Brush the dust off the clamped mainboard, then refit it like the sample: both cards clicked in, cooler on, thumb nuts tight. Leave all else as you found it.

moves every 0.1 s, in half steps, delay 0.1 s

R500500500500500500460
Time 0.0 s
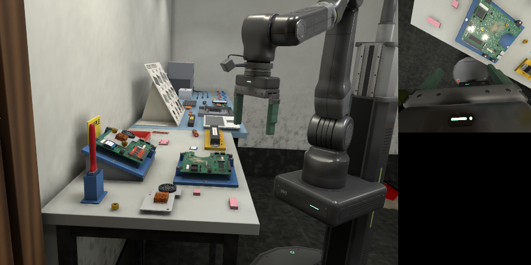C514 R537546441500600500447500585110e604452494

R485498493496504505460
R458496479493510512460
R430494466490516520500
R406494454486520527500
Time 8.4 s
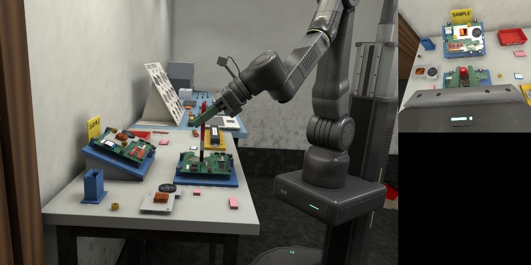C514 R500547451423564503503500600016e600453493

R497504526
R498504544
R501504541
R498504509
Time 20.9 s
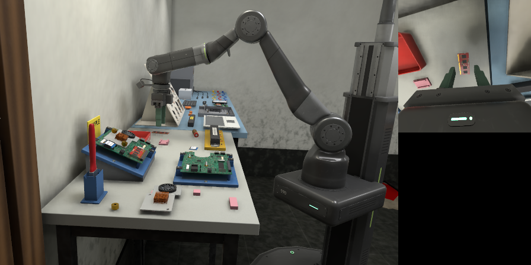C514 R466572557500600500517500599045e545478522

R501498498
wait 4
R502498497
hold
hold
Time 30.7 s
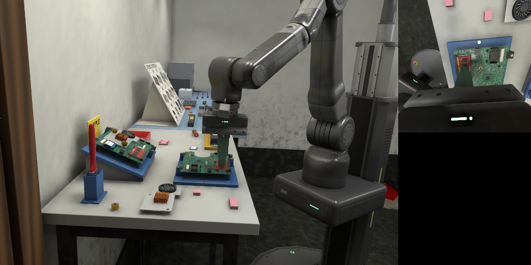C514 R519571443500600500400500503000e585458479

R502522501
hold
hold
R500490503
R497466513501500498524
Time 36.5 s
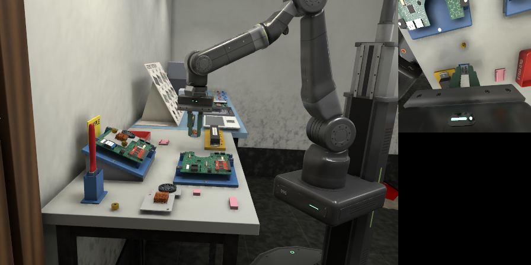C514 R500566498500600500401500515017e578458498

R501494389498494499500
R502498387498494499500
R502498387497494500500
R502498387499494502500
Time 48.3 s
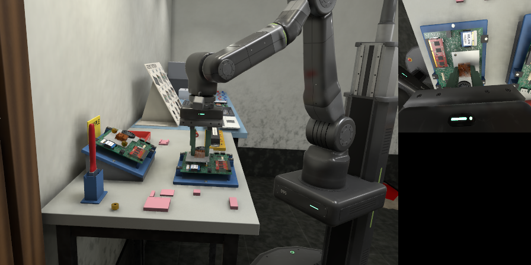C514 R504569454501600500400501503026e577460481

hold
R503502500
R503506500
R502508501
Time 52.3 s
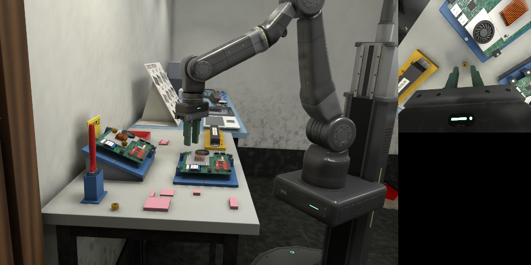C514 R498571488500600500438500421028e574460493

R503528500
R501532498
R501526498
R500518500
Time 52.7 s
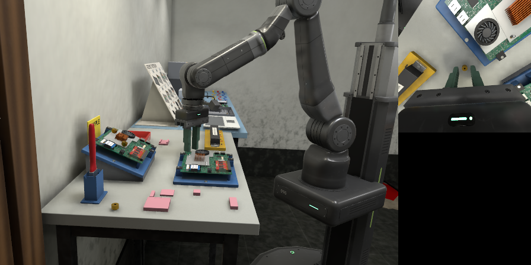C514 R498577488500600500438500421028e572461492

R502510501
R502504501
hold
R503500500500500500472
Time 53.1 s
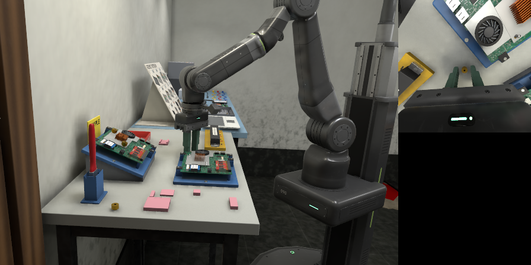C514 R498579488500600500438500421028e570462492

hold
hold
hold
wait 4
R501470498500498500500
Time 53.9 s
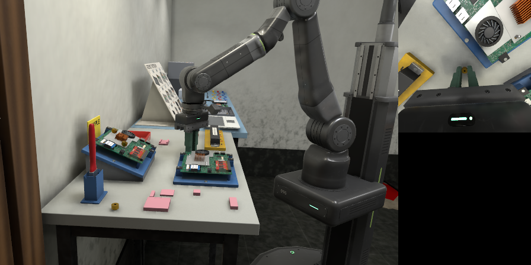C514 R498579488500600500438500421013e570462492

R502442494500494500500
R503430474502476501500
R501434450500458500500
R498456428500440500500
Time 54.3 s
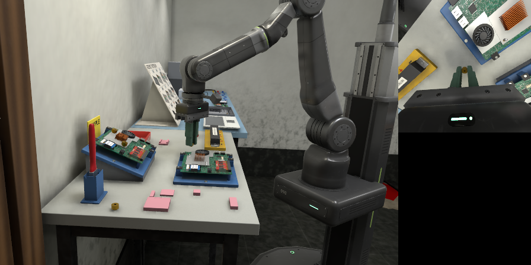C514 R498569485500600500445500417013e575459493

R499480418500430500500
R498492415500428500500
R500496422498434499500
R502508443498450499500
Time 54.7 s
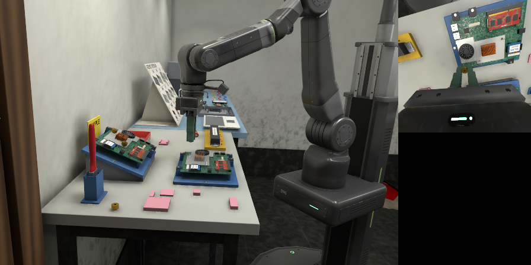C514 R498563468500600501491501400013e577459487

R500520467499470502500
R501522486499486502500
R502516497
R502508501
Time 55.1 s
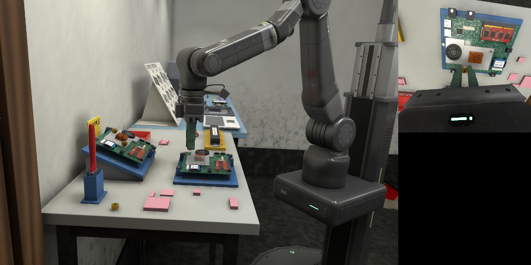C514 R498566460500600500517500401013e575461483

hold
hold
R502504501
R502508501
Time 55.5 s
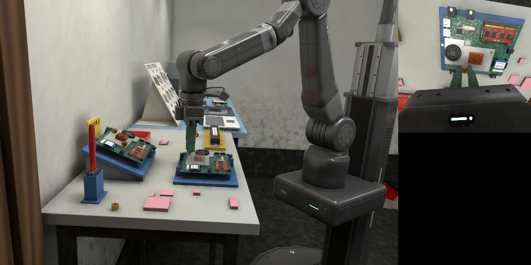C514 R498568460500600500517500401013e574461483

R502512501
R502510501
R502506501
hold
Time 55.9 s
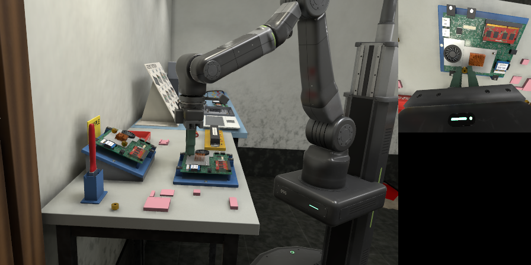C514 R498570460500600500517500401013e573462482

hold
R503502500500550500500
R503502500500598500500
R503502500500616500500
R503502500500618500500
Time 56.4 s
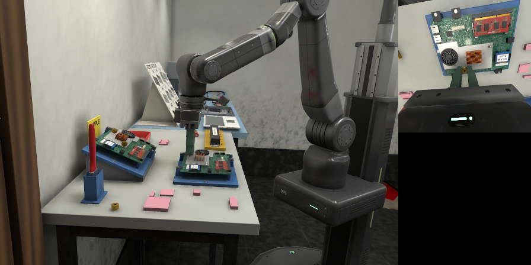C514 R498570460500600500482500402013e573462482

R503502500500618500500
R502502501500618500500
R502502501500618500500
R502502501500618500500
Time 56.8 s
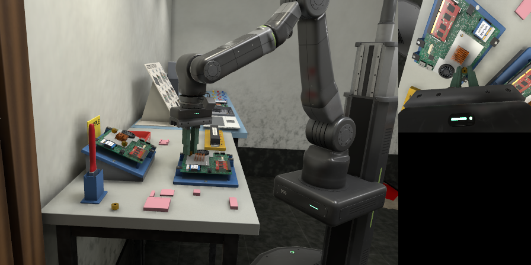C514 R498570460500600500413500451013e573462482

R502502501500618500500
R502502501500618500500
R501502498499620502500
R501502498499618502500
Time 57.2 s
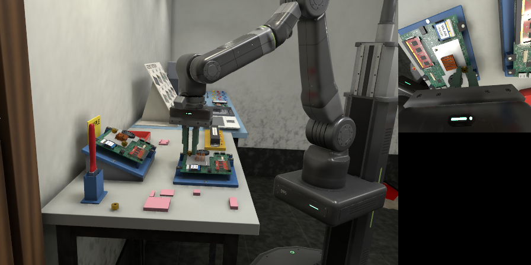C514 R498570460500600500406500535013e573462482

R501502498499618502500
R500502500500618500500
R500502500500618500500
R500502500499618502500
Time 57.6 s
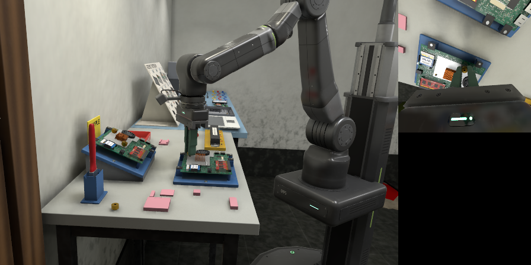C514 R498570460500600500467500594013e573462482

R500502500499618502500
R499502502500618500500
R500502503500618500500
R500502503499618502500
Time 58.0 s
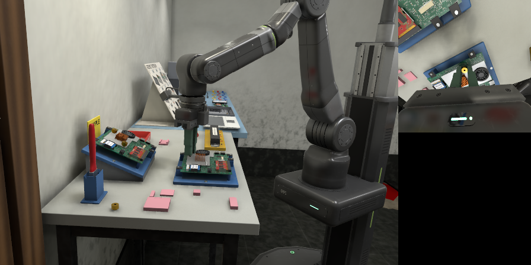C514 R498570460500600500551500586013e573462482

R500502503500618500500
R500500503500610500500
R502500504500570500500
R502500504500526500500
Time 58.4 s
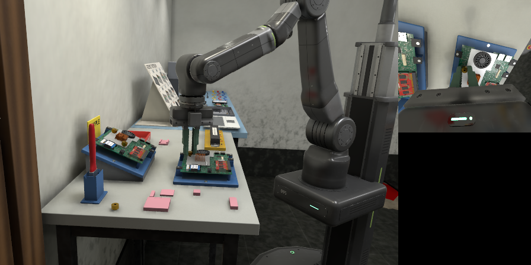C514 R498570460500600500598500518013e573462482

hold
hold
R502500504500502500510
R502500504500502500504
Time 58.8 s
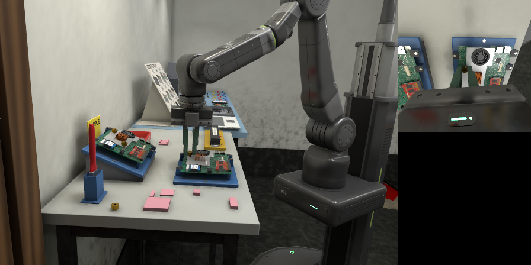C514 R498570460500600500600500507013e573462482

R502498504
R503492502
R503484502
R502482501
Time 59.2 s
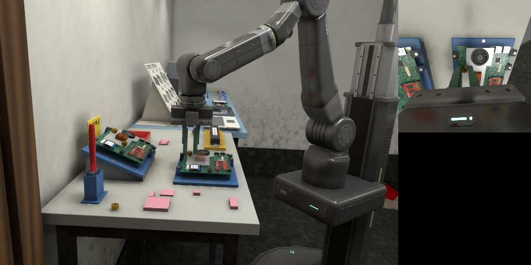C514 R498569460500600500600500506017e573462483

R500488500500474500500
R500494500500430500500
R502498501502402501483
R502500501502392501500
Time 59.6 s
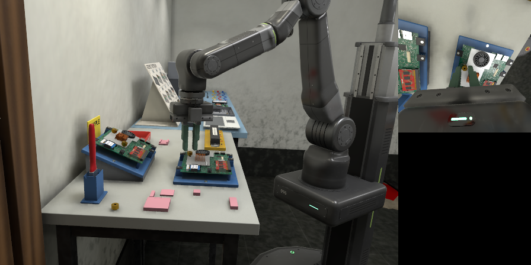C514 R498567460500600500592500539007e574461483

R503500500500390500500
R503498500500390500500
R502498501500392500500
R502500501500392500500
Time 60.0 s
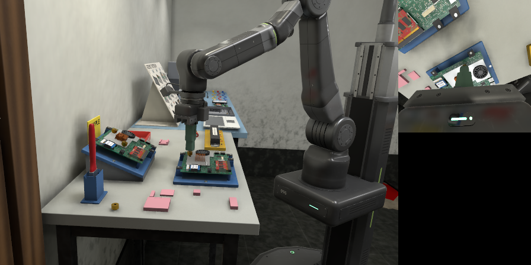C514 R498567460500600500534500594000e574461483

R502500501500390500500
R502498501500390500500
R502498501500390500500
R502500501500390500500
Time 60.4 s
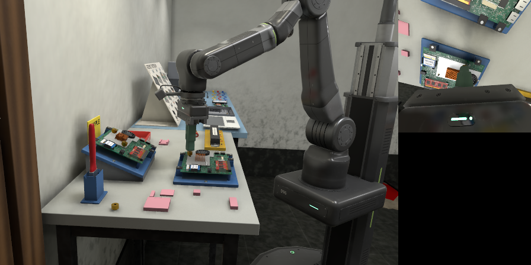C514 R498567460500600500455500589000e574461483

R503500500500390500500
R503498500500390500500
R502498501500392500500
R502500501499392502500
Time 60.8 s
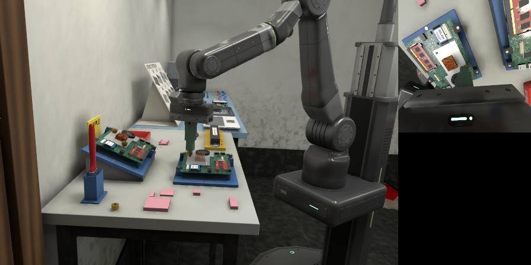C514 R498567460501600500404501527000e574461483

R502500501499390502500
R502498501502390501500
R502498501502390501500
R503498500500390500500
